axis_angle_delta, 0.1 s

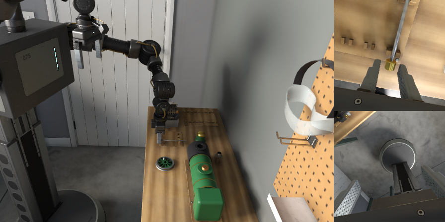R 311 59 494, 0 0 -100, 0 -100 0, 110. L 531 272 28, 0 0 -100, 36 -93 0, 32. Base. Camera 876 -736 875, -25 81 -53, 94 33 6

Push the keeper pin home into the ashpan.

right position: 0.0 0.0 0.0
left position: 0.0 0.0 -0.8; rotation: -0.77 -0.51 0.39 0.1
base: 0.0 0.0 0.0
